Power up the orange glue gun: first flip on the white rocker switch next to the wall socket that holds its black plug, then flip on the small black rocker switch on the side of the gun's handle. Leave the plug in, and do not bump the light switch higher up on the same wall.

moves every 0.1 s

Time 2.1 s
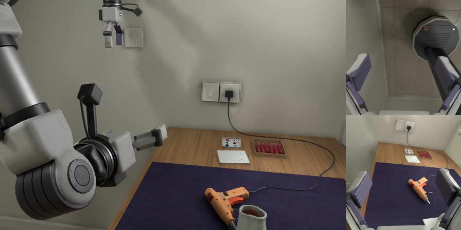C518 R483550374530508595593478472096e427479339 L447523523500600500482500402096e399425569

R498499499 L498499500
R499501499 L498501500
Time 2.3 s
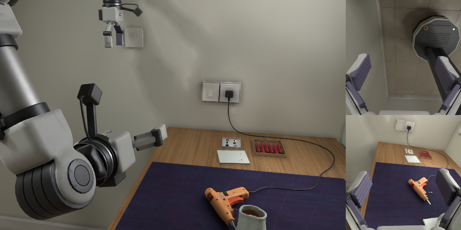C518 R483550374530508595593478472096e427479339 L447524523500600500482500402096e399425569

R499505499e500509501 L498505500e503503496
R499511500e500515501 L498511499e503509496
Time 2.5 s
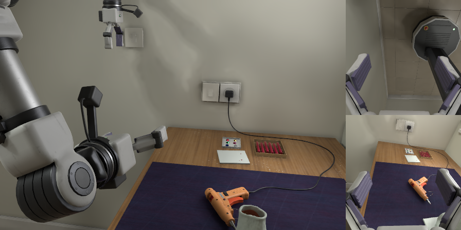C518 R483552374530508595593478472096e427480339 L447525524500600500482500402096e400426569

R498517500e500521501 L499516499e502515496
R499522500e500526501 L499522500e503519496
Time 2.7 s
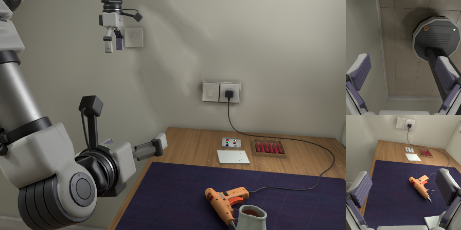C518 R483556374530508595593478472096e427483339 L447529523500600500482500402096e400429569

R499527499e500531501 L499527500e505523497
R499528499e500533501 L498528500e506524497
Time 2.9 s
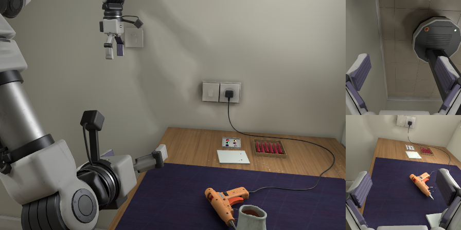C518 R483561374530508595593478472096e427489339 L447535523500600500482500402096e400434569

R498525500e500529501 L498525500e504522497
R498522500e500526501 L498522500e503520497
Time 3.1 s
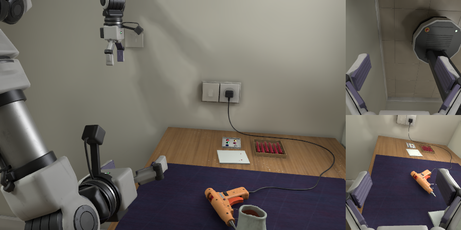C518 R483566374530508595593478472096e427494339 L447540523500600500482500402096e400439569

R498522500e500526501 L498522500e504520496
R499521499e500525501 L498520500e503519496
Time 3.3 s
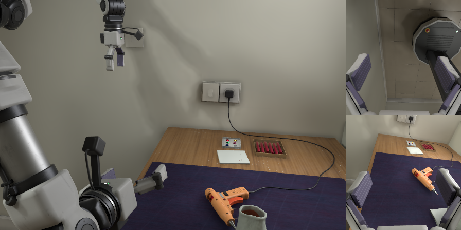C518 R483571374530508595593478472096e427499339 L447544524500600500482500402096e400444569

R499521499e500525501 L498521500e503519496
R499520499e500524501 L498520499e503519496
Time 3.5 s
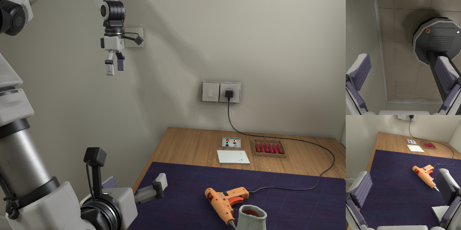C518 R483575374530508595593478472096e427503339 L447549524500600500482500402096e400448569

R499521499e500525501 L498521499e503519496
R499521500e500525501 L499521500e503520496
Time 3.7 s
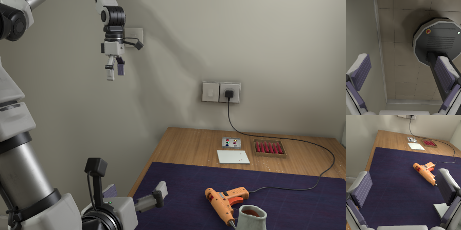C518 R483580374530508595593478472096e427508339 L447553523500600500482500402096e401452569

R498521500e500525501 L499521500e503521497
R498522500e500526501 L498522500e503521497
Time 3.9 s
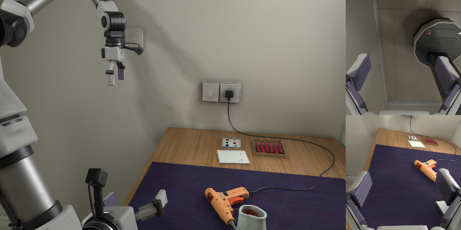C518 R483584374530508595593478472096e427512339 L447558523500600500482500402096e401457569

R499521499e500525500 L498521500e502520497
R499521499e500525501 L498521500e502520497
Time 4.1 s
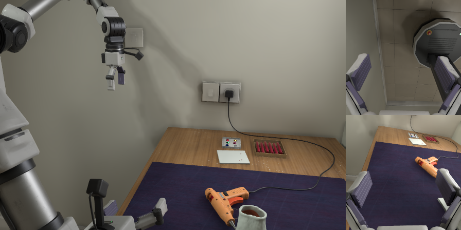C518 R483589374530508595593478472096e427517339 L447562523500600500482500402096e400462569

R499521499e500525501 L499521500e503520497
R498521500e500525501 L499521500e503519496
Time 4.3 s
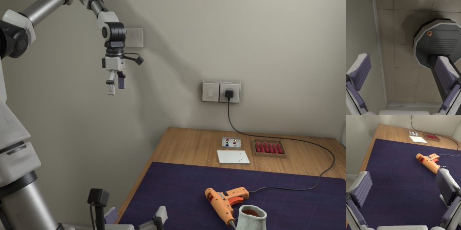C518 R483593374530508595593478472096e427521339 L447567524500600500482500402096e400466569

R499518500e500521500 L498517500e501518496
R499512500e500515500 L498512499e499514497
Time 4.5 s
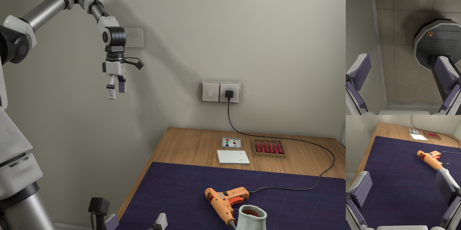C518 R483597374530508595593478472096e427525339 L447570524500600500482500402096e400470569

hold
R498501499
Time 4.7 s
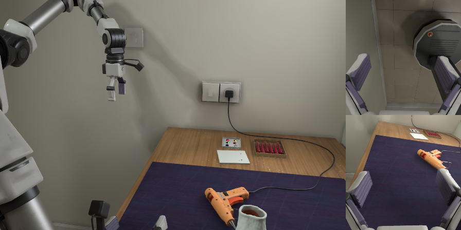C518 R483597374530508595593478472096e427526339 L447571523500600500482500402096e399473569

hold
hold
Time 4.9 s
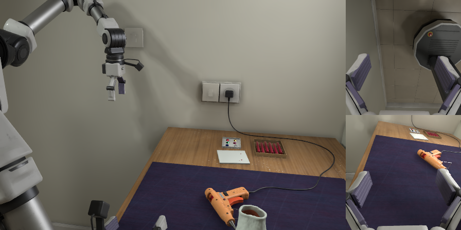C518 R483597374530508595593478472096e427526339 L447571523500600500482500402096e400472569

L499500500
hold
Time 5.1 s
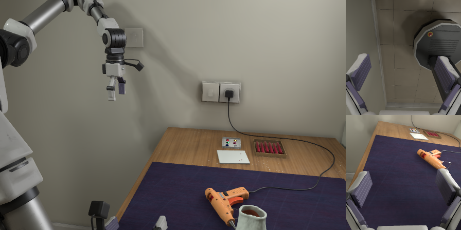C518 R483597374530508595593478472096e427527339 L447571523500600500482500402096e400472569

L503499502501499498500
L516498505504498495500
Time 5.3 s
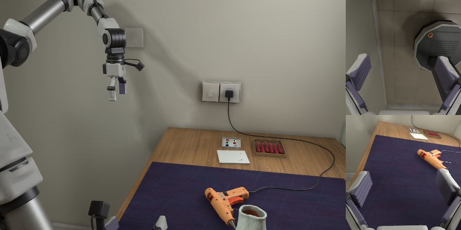C518 R483597374530508595593478472096e427527339 L448571524502600501483501402096e400472569

L531496509507497491480
L543495512510495487500
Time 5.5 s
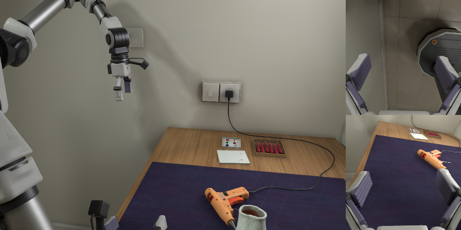C518 R483597374530508595593478472096e427527339 L455570526508599506485508401091e403468564

L551494514511494484460
L554494515510493483469
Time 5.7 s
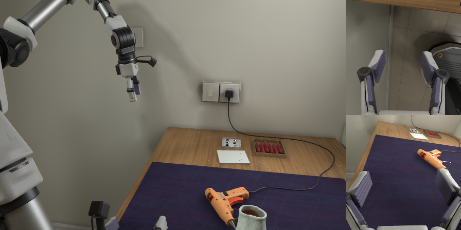C518 R483598374530508595593478472096e427527339 L466569529518597515491516402052e407464558

L556494516509491482468
L556495517507490481500
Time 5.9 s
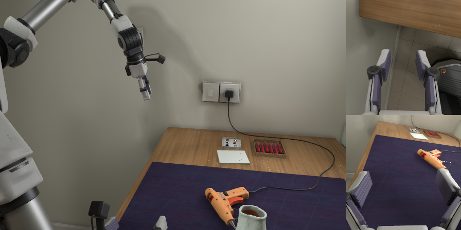C518 R483598374530508595593478472096e427526339 L477568532527594521499522403030e412462551

L556495518506490481466
R499499500 L556495519506490482500
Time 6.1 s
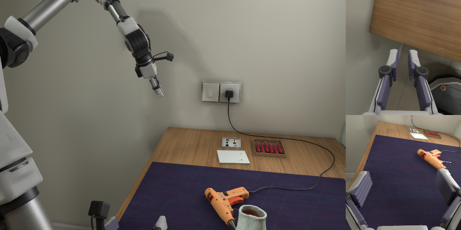C518 R483598374530508595593478472096e427526339 L489568536537589527509525404005e417463547

L556496519505489482485
L556497519505488482500
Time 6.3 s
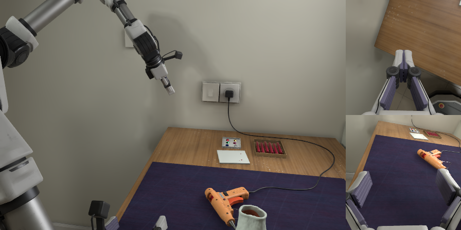C518 R483597374530508595593478472096e427526339 L500568540544584533520527406000e423464542

L555498520504487482500
L554499522504487482500
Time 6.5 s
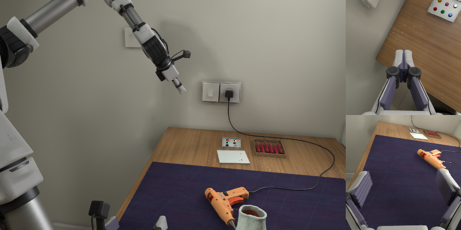C518 R483598374530508595593478472096e427526339 L511567543550577539531527409000e429467537

L551500523503487483500
L546502523502488485500
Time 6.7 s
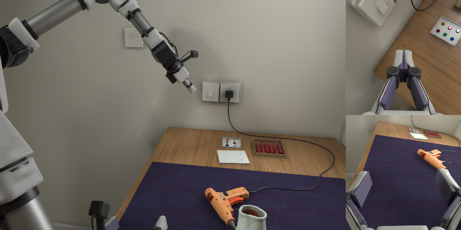C518 R483598374530508595593478472096e427526339 L521568548554571545542524412000e435472532

L537503521501489488500
L527504518501491490500
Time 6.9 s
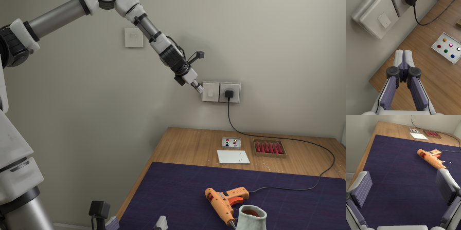C518 R483598374530508595593478472096e427526339 L529569552555567549549521416000e439477530

L517503513501494493500
L507501507
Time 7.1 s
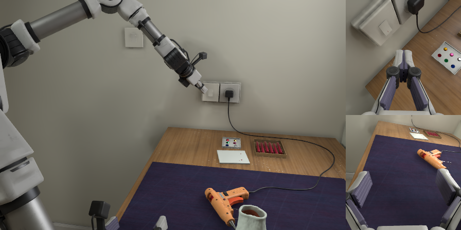C518 R483598374530508595593478472096e427526339 L532570554556565552553520418000e442481528

hold
hold
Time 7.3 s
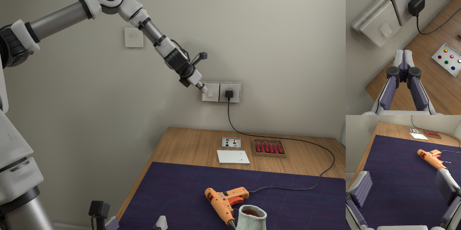C518 R483597374530508595593478472096e427526339 L532570555556565552553520418000e442481528

hold
hold
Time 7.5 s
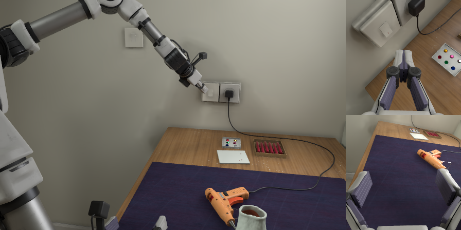C518 R483597374530508595593478472096e427526339 L532570555556565552553520418000e442481528

hold
hold
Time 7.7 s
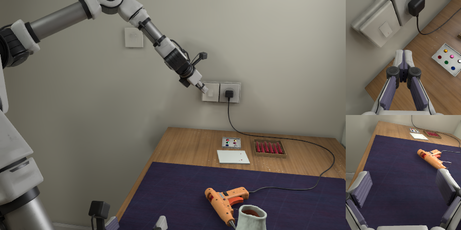C518 R483598374530508595593478472096e427526339 L532570555556565552553520418000e442481528

L497498500
hold
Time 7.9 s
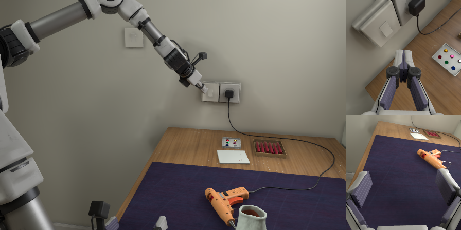C518 R483598374530508595593478472096e427526339 L532570555556565552553520418000e442481528

hold
hold
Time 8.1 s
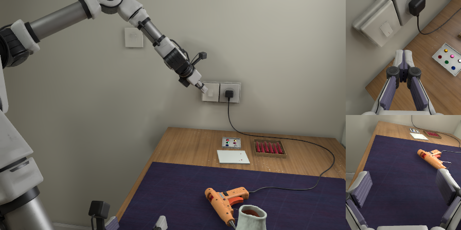C518 R483597374530508595593478472096e427526339 L532570555556565552553520418000e442481529

L504508504
L509516510
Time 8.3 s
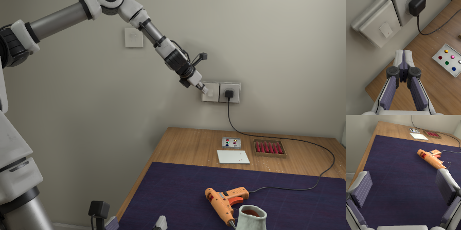C518 R483597374530508595593478472096e427526339 L533572556556565552553520418000e443482528

L512523516
L513523521
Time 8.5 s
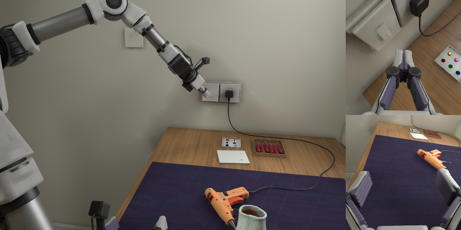C518 R483598374530508595593478472096e427526339 L536577559556565552553520418000e445487529

L511517523
L507509522
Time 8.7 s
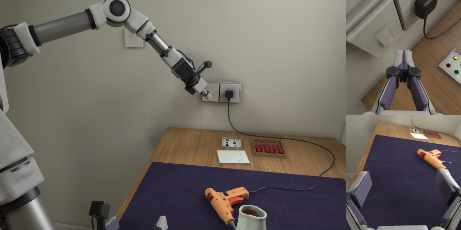C518 R483598374530508595593478472096e427526339 L538580564556565552554520418000e447493530

L504502518
L501500514
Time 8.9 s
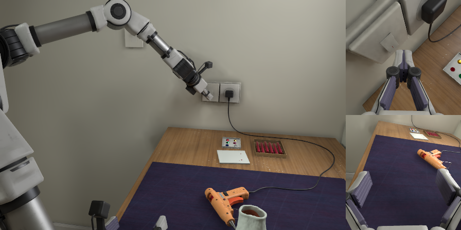C518 R483597374530508595593478472096e427526339 L539581568556565552553520418000e447495531

L500499511
L500498506
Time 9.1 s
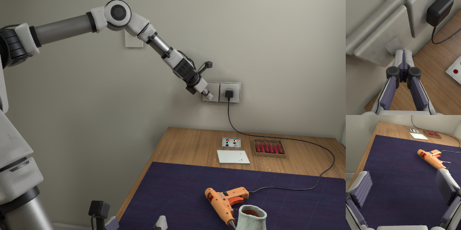C518 R483597374530508595593478472096e427526339 L540581570556565552553520418000e447496532

L498498497
L496497488
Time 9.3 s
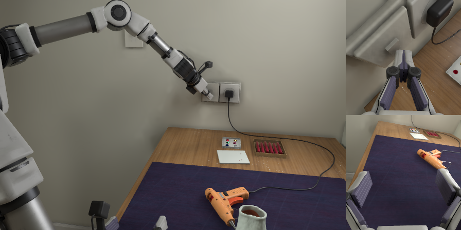C518 R483597374530508595593478472096e427526339 L539581569556565552553520418000e447496532

L492495477
L490492471
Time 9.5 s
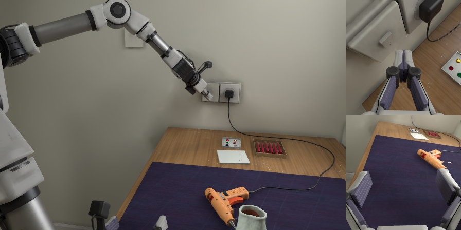C518 R483597375530508595593478472096e427526339 L538580564556564552553520418000e447494531

L488490470
L488490475
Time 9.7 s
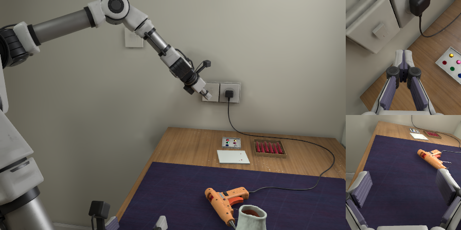C518 R483598374530508595593478472096e427526339 L536578558556564552553520418000e446491528

L491493485
hold
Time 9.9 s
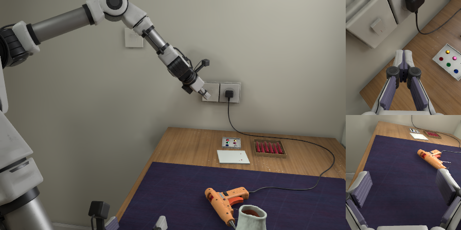C518 R483597374530508595593478472096e427526339 L535577556556564552553520418000e446488527

hold
hold
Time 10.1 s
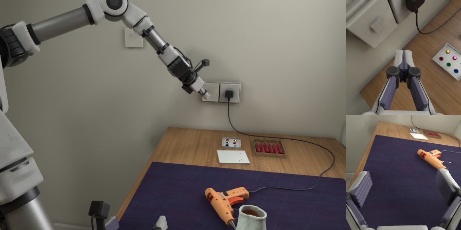C518 R483598374530508595593478472096e427526339 L535577556556564552553520418000e446488527

R509497509496503501496 L493495492
R521495520492506502461 L486491484500500499510
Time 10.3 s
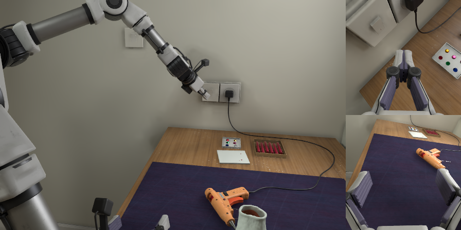C518 R486597376533511594593477470091e428525339 L534576554556564552553520418000e446487527

R532493530488509503500 L479487477
R536493535486511503460 L475488476500500500540
